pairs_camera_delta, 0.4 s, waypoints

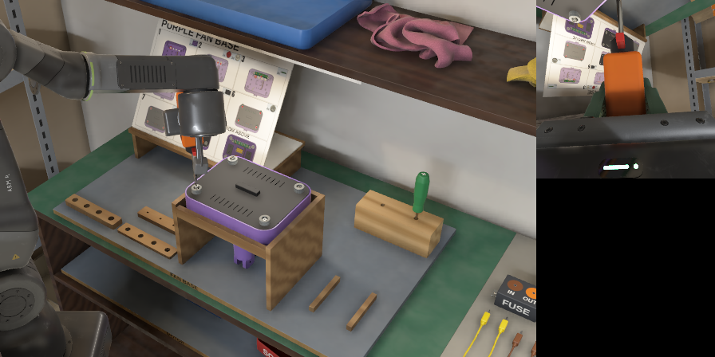R -156 -113 1378, -21 -4 98, -97 17 -20, 42. Camera 1908, -1 -79 -61

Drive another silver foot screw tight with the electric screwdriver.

position x=+0 y=+2 z=+1 grip=-10
